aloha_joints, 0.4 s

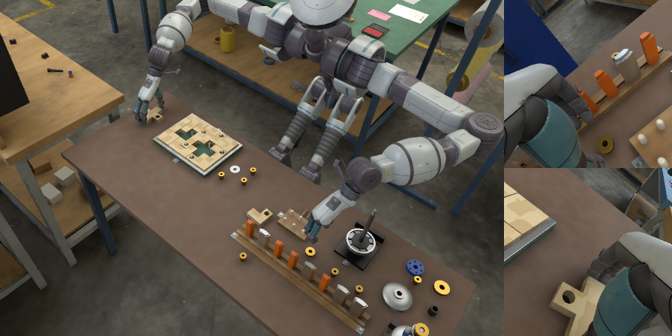R joints 136 96 -116 120 68 -45 24, 592 -504 28, 0 1 -100, 99 13 0, 102, tips 21 -3 153, 30 121 155, 6 119 155. L joints 146 84 -117 117 73 -52 29, 671 433 115, 0 0 -100, -98 17 0, 49, tips 21 -23 153, 30 -92 155, 5 -92 155. Torso joints 350. Base. Camera 1453 704 1243, -55 -40 -73, -64 77 6
[2.546, 1.459, -2.038, 2.044, 1.281, -0.906, 0.514, 0.41, 0.021, -0.023, 0.153, 0.030, -0.092, 0.155, 0.005, -0.092, 0.155, 2.370, 1.678, -2.019, 2.090, 1.194, -0.782, 0.422, 0.86, 0.021, -0.003, 0.153, 0.030, 0.121, 0.155, 0.006, 0.119, 0.155, 0.350, 0.000, 0.000, 0.000]

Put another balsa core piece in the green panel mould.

[2.546, 1.460, -2.038, 2.044, 1.281, -0.906, 0.514, 0.41, 0.021, -0.023, 0.153, 0.030, -0.092, 0.155, 0.005, -0.092, 0.155, 2.372, 1.680, -2.013, 2.092, 1.198, -0.788, 0.419, 0.71, 0.021, 0.013, 0.154, 0.030, 0.111, 0.156, 0.006, 0.117, 0.155, 0.350, 0.000, 0.000, 0.000]
